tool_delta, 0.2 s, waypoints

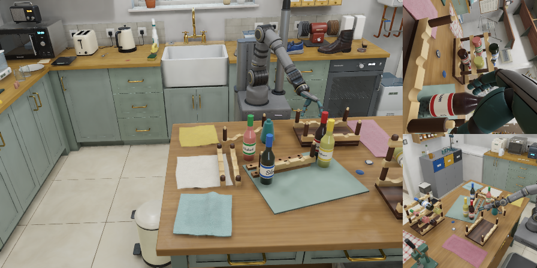R 501 740 1404, -18 81 -56, 75 -26 -61, 75, tips 12 -5 104, 20 83 105, 5 83 106. Base. Camera 908, -2 51 86, 100 4 0

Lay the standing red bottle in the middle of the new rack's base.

R498503503498499494501t500500500i500500500m500500500 B500500500
